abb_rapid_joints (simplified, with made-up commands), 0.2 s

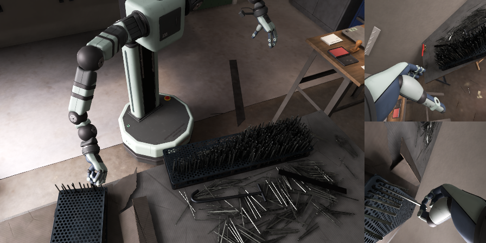R joints 125 59 -38 80 -42 29 -96, 418 -705 172, 27 -76 -59, 96 27 8, 0, tips 14 33 91, 16 45 92, 5 37 57, -8 35 51. L joints 152 41 48 113 60 -8 -23, 504 220 409, 0 0 -100, -100 0 0, 81, tips 13 10 103, 18 -89 104, 3 -89 105, -11 -90 102. Torso joints 623. Base. Camera 987 -880 1161, -42 49 -76, 73 68 4
T_ROB_R: MoveAbsJ [125.1,58.9,-37.9,80.2,-42.0,29.1,-96.2], v10, fine, tool0;
T_ROB_R: g_MoveTo 0.0;
T_ROB_R: Set_thumb [14.4,32.8,90.6];
T_ROB_R: Set_index [16.2,44.6,92.1];
T_ROB_R: Set_middle [5.3,36.6,57.5];
T_ROB_R: Set_ring [-8.3,34.7,50.9];
T_ROB_L: MoveAbsJ [151.9,40.9,47.6,113.1,59.7,-7.6,-22.7], v10, fine, tool0;
T_ROB_L: g_MoveTo 80.6;
T_ROB_L: Set_thumb [12.6,10.3,103.3];
T_ROB_L: Set_index [17.7,-89.0,104.3];
T_ROB_L: Set_middle [3.4,-89.5,105.3];
T_ROB_L: Set_ring [-10.6,-90.1,102.1];
Set_torso [622.8];
Set_base [0.0,0.0,0.0];

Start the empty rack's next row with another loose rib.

T_ROB_R: MoveAbsJ [125.2,58.6,-38.2,81.0,-42.2,30.2,-97.0], v20, fine, tool0;
T_ROB_R: Set_thumb [15.3,36.2,88.6];
T_ROB_R: Set_index [16.6,41.8,90.0];
T_ROB_R: Set_middle [5.3,36.6,57.6];
T_ROB_R: Set_ring [-8.2,34.2,51.2];
Set_base [-0.1,-0.2,0.0];
